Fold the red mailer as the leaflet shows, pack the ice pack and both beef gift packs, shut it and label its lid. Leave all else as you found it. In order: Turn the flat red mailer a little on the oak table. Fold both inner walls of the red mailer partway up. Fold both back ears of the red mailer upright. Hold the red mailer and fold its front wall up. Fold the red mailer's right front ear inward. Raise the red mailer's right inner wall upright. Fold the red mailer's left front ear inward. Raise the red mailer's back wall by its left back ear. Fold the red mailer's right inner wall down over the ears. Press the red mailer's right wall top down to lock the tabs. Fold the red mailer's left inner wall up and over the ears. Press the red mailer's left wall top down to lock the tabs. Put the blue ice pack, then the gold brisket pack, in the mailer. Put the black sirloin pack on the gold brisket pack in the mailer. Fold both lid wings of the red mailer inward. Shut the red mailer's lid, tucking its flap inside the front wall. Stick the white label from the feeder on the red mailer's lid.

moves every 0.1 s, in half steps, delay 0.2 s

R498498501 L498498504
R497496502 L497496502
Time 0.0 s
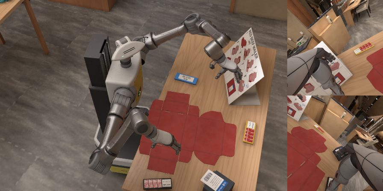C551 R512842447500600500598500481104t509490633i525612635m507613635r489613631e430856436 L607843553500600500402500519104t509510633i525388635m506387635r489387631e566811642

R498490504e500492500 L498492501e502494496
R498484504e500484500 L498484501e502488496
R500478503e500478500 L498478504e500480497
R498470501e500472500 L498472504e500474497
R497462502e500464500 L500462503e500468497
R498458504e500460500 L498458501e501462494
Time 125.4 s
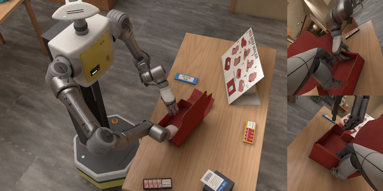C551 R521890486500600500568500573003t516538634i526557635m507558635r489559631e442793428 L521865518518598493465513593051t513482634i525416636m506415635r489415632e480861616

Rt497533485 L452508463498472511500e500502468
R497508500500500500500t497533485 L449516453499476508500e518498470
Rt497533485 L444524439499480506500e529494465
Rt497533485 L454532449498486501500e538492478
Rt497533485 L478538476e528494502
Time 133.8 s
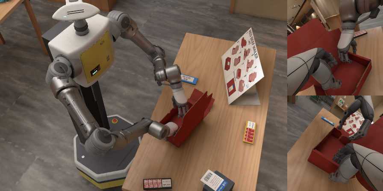C551 R521881487501600500568500573042t514522634i525580635m506580635r489580631e440788425 L535863516494600494461503592051t513483634i525416636m507416635r489415632e507849619

R509478523500530500500t499493500i500508500m499508500r500508499 L573498568490536503500
R514492530500534500500t498490500i500510500m499510500r500510499 L570500568488536501500t500499500i500501500m500501500r500501500
R517498530502538499500t498490500i500510500m500510500r500510500 L569504566491534501500t501495500i500505500m500504500r500505500e532450531
R515500531500538497500t498489500i500511500m500511500r500511500 L567510566496532501500t501492500i500508500m500508500r500508500e531460512
R514502530499538498500t498489500i500511500m500511500r500511500 L553516558509524499500t502490500i500510500m500510500r500510500
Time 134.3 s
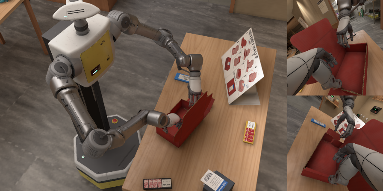C551 R523869492500600500581500558055t513515634i525587636m506587635r489587631e438791424 L555862534490599487494512599051t513483634i525416636m507416635r489416632e518832640

R513502528500538500500i500508500m500508500r500508500 L540520545521518495500t501495500i500506500m500505500r500506500
R513502528500536500500 L531520537512518496500t501496500i500505500m500505500r500504500
R514502530499536498500 L528520536494522499500m500501500
R514504534499536498500e524542544 L527518537482526503500t501490497i499506498m500503499
R516506536499538498500e529538548 L525516539476528505500t500498500i500501500m500501500
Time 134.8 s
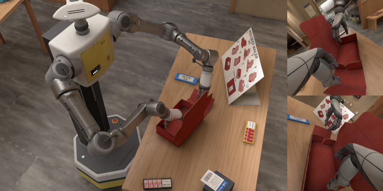C551 R528869500500600501597500526084t510501634i525601636m506601635r489602631e439807432 L569867548488599496517506598030t515473634i525427636m507426635r489426632e526823641

R513516528500534500500 L523514535475528506500i500499500
R508528519500528500500 L522512531476528505500
R504554509499518498500 L520510525476528505500
R499580506 L516510523476528505500
R497588502e488540528 L517508524476528505500
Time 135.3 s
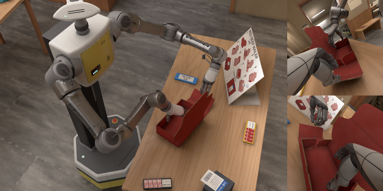C551 R532873507500600501600500494085t510501634i525602636m506602635r489602631e444818444 L577872558481596478541528587025t515470634i525429635m507428635r489427632e528823637

R497580500e490532524 L515510524477528506500
R497562500e491526521 L509506516486518505500
R496540498 L501500504496508501500
R493528497t500501500
Rm501503501
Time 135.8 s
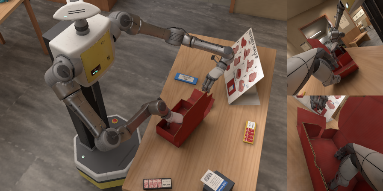C551 R533893508501600500600499491085t510499634i525602636m506600635r489602631e442828451 L581874563469588464557547567026t515470634i525429635m507428635r489427632e535820623

R493528497
Rt500501500
Rm501504502
Rt500502500
hold
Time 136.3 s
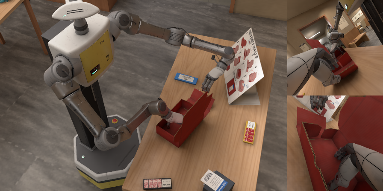C551 R533893508501600500600499491086t510499634i525602636m506600634r489602631e442828452 L581874563470588464558547567026t515470634i525429635m507428635r489427632e535820622

Rm501505502 L499496498
Rt500503500
Rm501506502
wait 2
Rt500503501m501506502 L493514490
Rm502507502 L486530480t500498500i500501500m500502500r500503500
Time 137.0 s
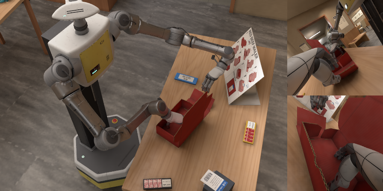C551 R533893508501600499600499491086t510499633i525602636m506601635r489602631e442828452 L581874563470588464558547567026t515470634i525429635m507428635r489427632e535820622

L483534480t501495500i500504500m500505500r500506500
Rt501504501 L486528483500498500500t501495500m500505500r500506500
L488524487t501495500i500504500m500505500r500506500
Rm501508503 L491520487t501495500i500504500m500505500r500506500
L493510490t501496500i500504500m500505500r500506500
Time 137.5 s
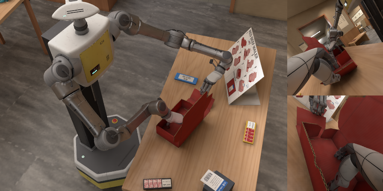C551 R533893508501600499600499490085t510499634i525602636m507600635r489602631e442828452 L578880560470588464557547567018t516466634i525432635m506432635r489433632e534823620

Rm501509502 L495500493t501496500i500504500m500505500r500506500
L497496495t501496500i500504500m500505500r500506499
Rm501510501 L497496495t501495500i500504500m500505500
L497496495t500501500i500505500m500505500
Rt501504501m501511501 L498496497502500499500t500501500i500505500r500501500
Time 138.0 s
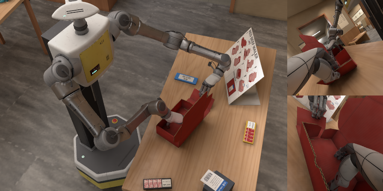C551 R533892508502600499600498490085t510500634i525602636m506600636r489602631e442828452 L576883557470588464557547567005t517460635i525438635m506440635r489442632e533825619

L494482492508500494500i500505500m500500499
L491466487516500488500t502486496i499504498m500502498r500501500
L484458482518500484500t503475491i498508495m500505497r500503499
Rm502512501 L482460478520500483500t504469487i497512493m499509496r500504498
Rt501504500 L481462477518500484500t503472488r500505498
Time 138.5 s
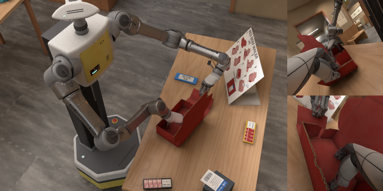C551 R533892508502600499600498490085t510500634i525602636m506600636r489602631e442828452 L575879556474592470559540570000t517460635i525444635m507443635r489443632e531825624

L481464477518500484500t503473487r500506497
Rm501512500 L479464474517500486500t503473487
L476466470517500486500t503473488
Rm501513501 L475470469517498486500t502473488r500505498
Rm501513501 L472474468518498484500t502473488
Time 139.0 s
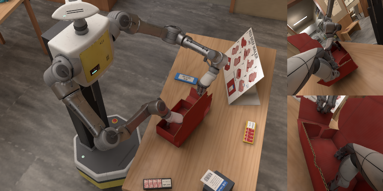C551 R533892508502600499600498490085t510500633i525602636m507601635r489602631e442828452 L570869551489599487564517575000t517457634i524444634m506443635r489443631e531822631

L472476468518498484500t502473488m500509495
L473480465518500487500t502473488
L472484464516500488500t502473488
L470486465515500487500t502473488r500506497
L470488465512500489500t502473488i499512495
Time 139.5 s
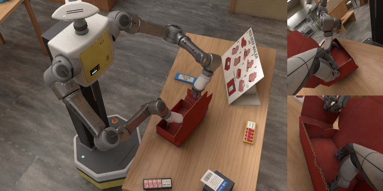C551 R533893508502600499600498490085t510500633i525602636m507601635r489602631e442828452 L563863543504600504565494576000t517457634i524444634m507444635r488443632e533820629

Rt501504501m501514501 L475494469508498494500t501479492i499509497m499507497r500504498
L491498487t500493498i499503499m500502499r500501500
L507502510497500502500t500501500i499500500m500499500r501500500
L520504525493500505500i499499500r500499500
L525506529493500505500
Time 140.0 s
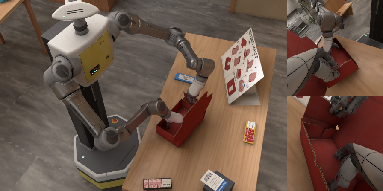C551 R533893508502600499600498490086t510500634i525602636m507603635r489602631e442828452 L558861536512598514564481575000t517458635i524443635m506443635r488443632e535820623

Rm501508500 L524508527493500505500t500500499i500499499m500499499r500499500
Rt500505501i500499500m500502500 L522508524495500506500t500502499i500497499m500497499r500497500
Rt500509501i500496500m500496500 L521504522495500506500t499506499i500492500m500492500r500492500
Rt500515501i499493501m499494501 L521496522492500506500t499509500i501489501m500489501r500492499
Rt501516501m500494501 L519480523490500510500t498510500i501487501m500488501r500491499
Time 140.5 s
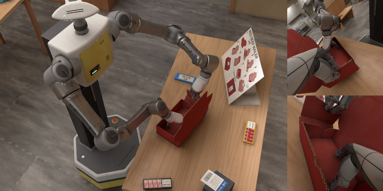C551 R533893508501600499600499491089t510500634i525602636m507609635r489602631e442828452 L563863543507599509565489575003t517461634i524441634m507441634r488441632e534819628

Rt501515501 L522468524485498513500t498510500i501488500m500489500r500490500
Rt501515501m500494501 L535478529482494516500t498510500i500488500m500489500r500488500
Rt501516501 L551494537481490518500t498510500i500488500m500489500r500488500
Rt501516501 L564508545479486522500t499508500m500492500r500490500
Rt501516501 L567516546480486520500i500497500
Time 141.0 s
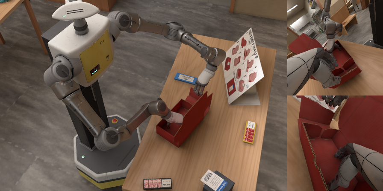C551 R533893508501600500600499491089t510500634i525601636m507608635r489602631e442828452 L570858549497600496564505577036t514475634i525423635m507423635r488425631e534817633

Rt501516501 L543512529487492512500
Rt501516501
Rt501517501
Rt501517501 L499500498
Rt501517501i500493501
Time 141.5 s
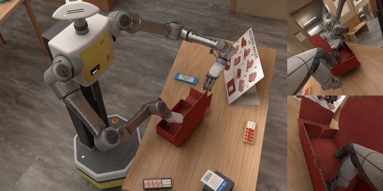C551 R533893508501600500600499491089t510499634i525601636m507608635r489602631e442828452 L582860557484597481555525580051t513483634i524415635m507415635r488415631e534816631

Rt501517501 L500506500
Rt501517501 L505534504495500506500
Rt501518501m500493501 L510566507488500511500
Rt501517501 L505586504485500513500
Rt501518501 L499586498487500512500
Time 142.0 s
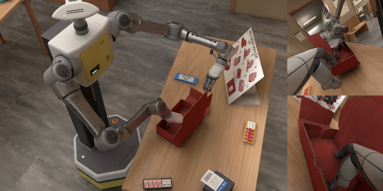C551 R533893508501600500600499491089t510500634i525601636m507608635r489602631e442828452 L582863558483596480554527580051t513483634i524415635m507415635r488415631e534817630

Rt501518501 L489564488485498513500
Rt501518501 L483536480483500514500
Rt501518501i500492501 L479514474483500514500
Rt501518501 L476500470482500516500
Rt501518501 L472494468482500516500
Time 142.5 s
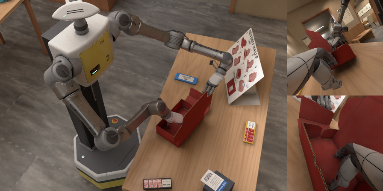C551 R533893508501600500600499491089t510500634i525601636m507608635r489602631e442828452 L581881556470589465549546574051t513483634i524416635m507415635r488415631e534823617

Rt501518501 L471492467482500516500
Rt501519501 L471494467482500516500
Rt501519501 L471494467483500514500i501499501
Rt501519501 L472494464490500510500i501499501
Rt501519501 L470494465496500505500e486518508
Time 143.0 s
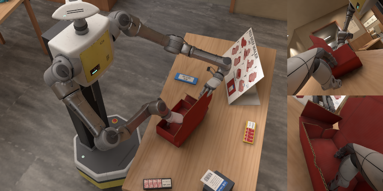C551 R533893508501600500600499491088t510500634i525601636m507608635r489602631e442828452 L573880547458576450541565564051t513483634i524416635m507416635r488415631e533826611

Rt501519501 L470492465i500499500
Rt501519501 L470490465502500499500
Rt501519501 L469490463505500494500
Rt501519501 L469494463512500489500t500498500i500502500m500501501r500501500
Rt501519501 L472500471518500484500t500496500i500503500m500501500
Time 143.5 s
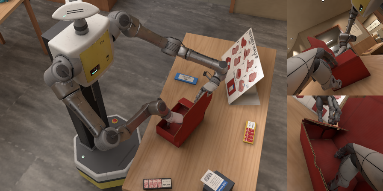C551 R533893508501600500600499491088t510500634i525601636m507608635r489602631e442828452 L566877538454571447538570561052t513483634i525415636m507416635r488415631e528832613

Rt501519501 L474504477522500482500t501490499i499506499m500502500r500502500
Rt501519501 L477506485525500480500t500493499i499503499r500505500
Rt501519501 L482506488527498476500t500496500i500501500
Rt501519501 L486510490527498476500t499505501i501498501r501500500
Rt501519501 L491512491526500479500t499504501i501500501m500500501r500501500
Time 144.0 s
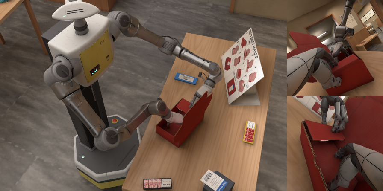C551 R533893508501600500600499491088t510500634i525601636m507608635r489602631e442828452 L559878531466585461547552571041t514475633i524420635m507417635r488418631e525834620

Rt501519501 L495512493523500481500t500501500r500502500
Rt501519501 L499512496522500482500t501492499i499504499m500502500r500504500
Rt501519501 L499514498518500484500t501492499r500501500
Rt501519501 L500516500515500487500t500493499i500504499m500503499
Rt501520501 L500516500512500489500i500503500r500501500
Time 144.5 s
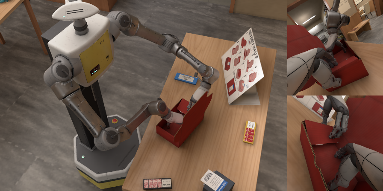C551 R533893508501600500600499491088t510500634i525601636m507608635r489602631e442828452 L558881531485597482554523581042t514477634i525420636m507417636r489421631e526832623

Rt501520501 L500516500510500493500t500496500
Rt501520501 L500516500510500493500t500497500i500502500m500502500
Rt501520501 L501516502508500494500t500496500i500503500r500502500
Rt501520500i500491500 L501514502507500493500t500495499i500504500m500503500
Rt501520500 L503514500507500493500t499495499r500502500
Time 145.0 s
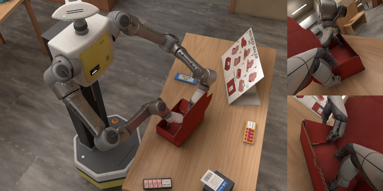C551 R533893508501600500600499491088t510500634i525601636m507608635r489602631e442828452 L558885531494600493556509582033t515471634i525424635m507421635r489422631e526831622

Rt501521501m500493501 L503512500507500495500t499495499i500504499m500503500r500502500
Rt501518501 L502512503505500497500t499495499i499505499m500503500r500503499
Rt500514501i499495501m500494501 L502512503503500498500t499494499i499506499m500503500
Rt500511501i500497501m500495501 L503512505t499493498i499506499m500503499r500503500
Rt500509501i500499501m500496501 L506510505502500499500t499492498i500506499m500503499
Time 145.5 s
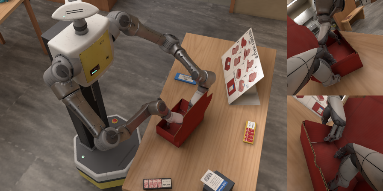C551 R533893508501600500600499491086t510501634i525599636m507607635r489602631e442828452 L559888532499600499556501583025t516467633i525427635m507424635r489424631e526831622

Rt500508501i500499500 L506510505t499492498i500507499m500503500
Rt500509501 L503512505t498492498m500504500r500504499
Rt500512501i500497500m500496500 L502514503t498492498i499508498m500504499r500505499
Rt500512500 L502514503t498491497i499508498m500504499
Rt500511500i500498500 L502514503t498489497i499508498m500504499
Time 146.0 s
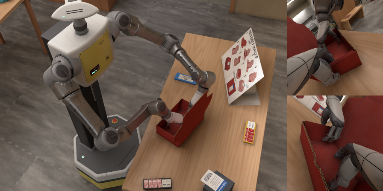C551 R533893508501600500600499491086t510500634i525598636m507606635r489602631e442828452 L559889533500600499556500583017t517462632i525430635m507427635r489426631e526832622

Rt500510501i500499500 Lt498489496i499508498r500503500
Rt500508501i500499500 L501510502t497488496r500503500
Rt500506501i500501500 Lt497487496i499508498m500503500r500503499
Rt500505501m500497501 Lt497487496i499508498r500504499
Rt500504501i500502500 Lt497485495i499509497m500504499
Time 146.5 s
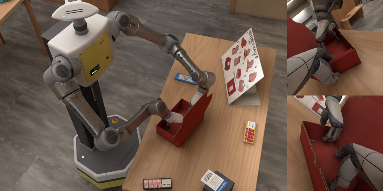C551 R533893508501600500600499491086t510500634i525598636m507606635r489602631e442828452 L560891533500600500556500583012t517460632i524434634m507431634r489430630e526832621

Rt500503501m500498501 Lt497483494i499510497m500504499
Lt497482494i499510497m499504499r500504499
Rt500502500i500503500 Lt497482493i499511497m499504499
Rt500504500i500502500 Lt497481492i499512496m500505498r500504499
Rt500505500m500497500 Lt497480492i499512496m500506498
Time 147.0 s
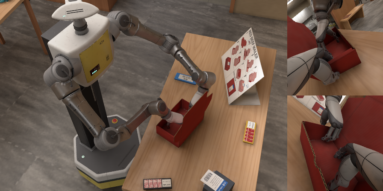C551 R533893508501600500600499491086t510500634i525598636m507606635r489602631e442828452 L560891533500600500556500583009t517459632i524435634m507433634r489431630e526832621

Rt500505501m500498501 Lt496480492r500504499
Rt500504501 Lt496480492
Lt496480491r500504499
R493516497t500502501i500503500r500501500 Lt495480491
R494496499t500502500i500500499r500499500 Lt495480492
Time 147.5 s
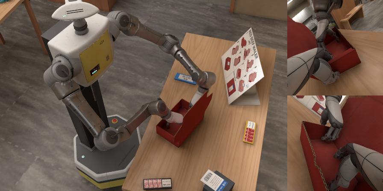C551 R533893508501600500600499491086t510500634i525598636m507606635r489602631e442828452 L560891533500600500556500583007t517458632i524437634m506434634r489432630e526832621

R499460513499510498500t501504500i500495500m500494501r500495500 Lt495481492r500504499
R505418528498522497500t501507500i500491500m500490500r500492500e529486516 Lt494482492r500504499
R509400540497528495500t501509500i500490500m500490500r500490500e544482530 Lt494481492i499511496
R510402549495528493500t502510500i500495500m500490500r500490500e549486544 Lt494481492r500504499
R507424569497528495500t502509500i500495500m500490500r500495500e551496564 Lt493481492
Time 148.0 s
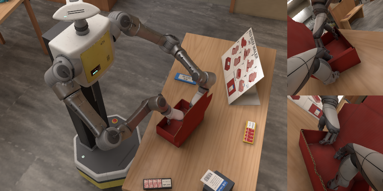C551 R534884511502600499599498483076t511505634i525594635m507600636r489597631e444827453 L560891533500600500556500583005t518457631i524438633m506435633r489433630e526832622

R503452586498528497500t500502500m500499500r500495500e550506587 Lt493481492m500504498
R502472602497526495500t501515498i499488499m500496499r500496500e547512604 Lt493481492r500504499
R502482606497526495500t500500499i500498500m500497500r500498500e550500607 Lt492481492
R516500602499522496500t500499500m500495500r500499500e560470597 Lt492481492m500504499r500505499
R533518587500516497500t499495501e564446582 Lt492481492
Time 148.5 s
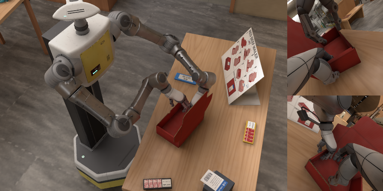C551 R536868530506600496591493458053t513517634i524583635m507590635r489586631e457827472 L560891533500600500556500583004t517457631i525438633m507435633r489434630e526832622

R528532553e547452555 Lt492481492
R511536519500502500500e524470520 Lt491480492r500506498
R500530500e513482501 Lt491481492
R497522495e508488497 Lt491480492
R496524498e504492499 Lt491480492
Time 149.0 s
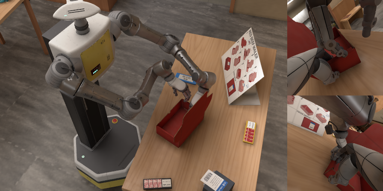C551 R542873549507600494584491447052t513517634i525584635m507585635r489586631e469818490 L560891533500600500557500582004t517457631i525438633m507435634r489434631e526832621

R496530498e503496500 Lt490480492
R496536498m500500503e503498500 Lt490480492
R494540499m500499504e501500502 Lt490480491
R494538499m500498505e498504501 Lt490480491r501506498
Lt490480492
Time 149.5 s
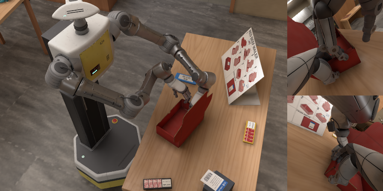C551 R543875549510599492584487447051t513517634i525584635m506584631r489586631e472814490 L560891533501600500556500583005t517458632i525438634m507436634r489434631e526832621

Rm501499507 Lt490480492
Rm501499508 Lt490481492
Lt490480492
Rm501500509 Lt490480492i498510496
R491532501m501500508 Lt490480492
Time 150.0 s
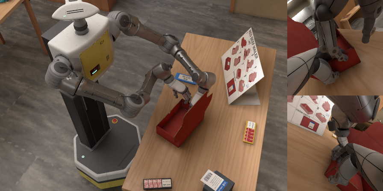C551 R543876548511599491584486447051t513516634i525584635m506583630r489586631e473813490 L560891533501600500556500583005t517458632i525438634m507435634r490434631e526832621

R491514501m501500508 Lt490480492
R492492499m501501508e504486485 Lt493483494i498509497r500505498
R488474487m501501506e517456468 Lt496493498i499504499m500502499r500502499
R481462470506502505500e515450452 Lt500501500i501500500m500499500r500499500
R466456446505504504500m500502498e500462431 Li501500500
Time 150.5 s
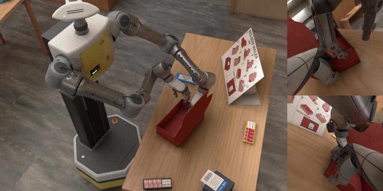C551 R542874549509599492584488447051t513516634i525584635m507583637r489586631e473811489 L560891533500600500557500583005t517458632i525438634m507435634r490434631e526832621

R455458427505504504500m499503497e484476413 Lt500500499i500499499m500499500r500499500
R450462416503504505500m499501496e474486408 Lt500500499i500499500m500499500r500499500
R448466414503504505500e468486410 Lt500502500i500497500m500497500r500498500
R445470416502504503500e464484412 L498484501t499507501i500492501m500494501r500494500
R443476417501504504500e460486416 L498466501t498511502i500491501m500493501r500493500
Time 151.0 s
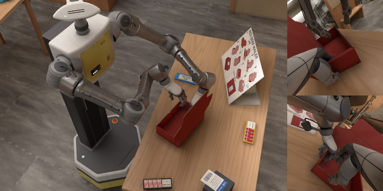C551 R534864534507600496583492444052t513517634i525584635m506586637r489586631e472802470 L560892533500600500556500583009t517460632i525436634m507434634r490432631e526832622

R439482418502506506500e453492421 L497448500r499495500
R435488419503506505500e445494424 L497438500t499506501i499496500m500497500
R433494420502506503500e439498425 L497432500i499498500
R431496421502506503500e436494428 L497430502m500499500
R430496420501508504500e432490428 L497440510500488503500e512476521
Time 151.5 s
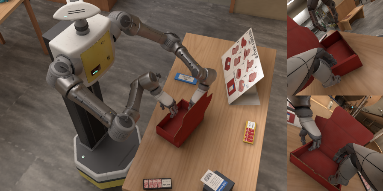C551 R518859512504600498580496440052t513517634i525584635m506585636r489586631e460799447 L560882533500600500556500583029t515471634i525427635m507426635r489425631e528829624

R433496423501508504500e429488435 L497454517500474503500t500501501e499486533
R454498449502504503500e450490457 L497466527500466503500t500501500
R479498481e478498484 L496472532498464504500
Re496502498 L497480534498466504500
R500500500 L499484533498466504500
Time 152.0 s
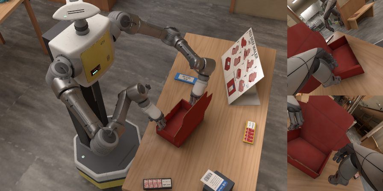C551 R502858493501600500577499436052t513517634i525584635m506585636r489586631e443797430 L560867537499600500542501591032t515473634i525426635m507425635r489425631e528824632

L498486531500464503500
L497486530500464503500
L495484528500466503500
L495484528498466504500
L497486530498464504500
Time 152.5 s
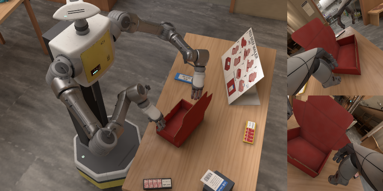C551 R502858492501600500577500436052t513517634i525584635m506585636r489586631e442798430 L560863545496600497510503599032t515473634i525426635m507425635r489425631e521825645

L497486530500464503500
L497484530500466503500
R497498500 L497484530500466503500
L495490521500476500500
hold
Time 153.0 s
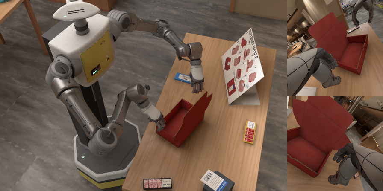C551 R502858493501600500577500436052t513517634i525584635m506585636r489586631e442798430 L559859553494600494476504597032t515473634i525426635m507425635r489425631e513827654

hold
hold
hold
hold
R496498501
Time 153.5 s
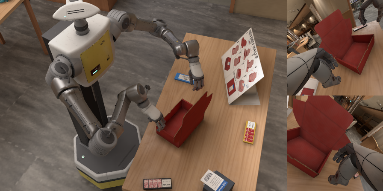C551 R502858492501600500577500436052t513517634i525584635m506585636r489586631e442798430 L559858556495600493466504594032t515473634i525426635m507425635r489425631e510828656

R493498500 L494498499
R494498499
R496498498
hold
hold
